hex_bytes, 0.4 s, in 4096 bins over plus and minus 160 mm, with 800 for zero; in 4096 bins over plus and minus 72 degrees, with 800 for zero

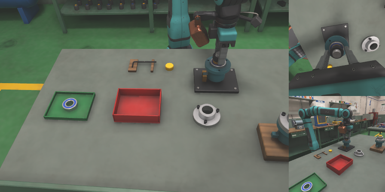R 210 543 677, 0 100 0, -2 0 -100, 49. Camera 662, -5 73 68, 100 7 0

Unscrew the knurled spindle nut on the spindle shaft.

8047FD7FF7FE7FFD368E3
